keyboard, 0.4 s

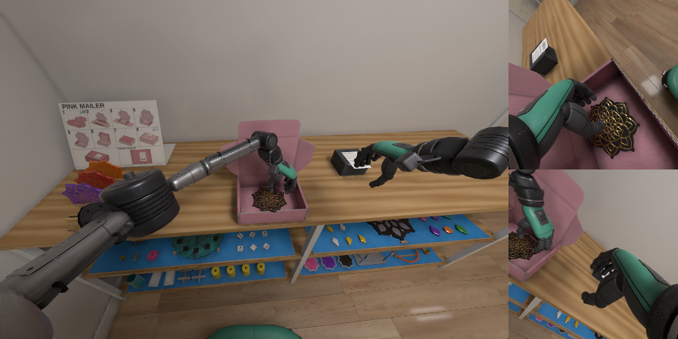R 312 323 345, -4 98 20, -18 -20 96, 52, tips 15 13 124, 21 80 125, 4 81 125, -13 81 122, -27 83 109. L 94 479 421, -19 98 -1, -98 -19 -10, 46, tips 15 -16 124, 21 -77 125, 4 -77 125, -13 -79 122, -27 -78 109. Base. Head 0 37. Camera 547, 0 67 74, 100 0 0

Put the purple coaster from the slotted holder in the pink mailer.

L> a62 r58 s11 i2 q10 l7 x8 thumb 0 -3 0 index -1 4 0 middle 0 4 0 ring 0 3 0 little 0 2 0
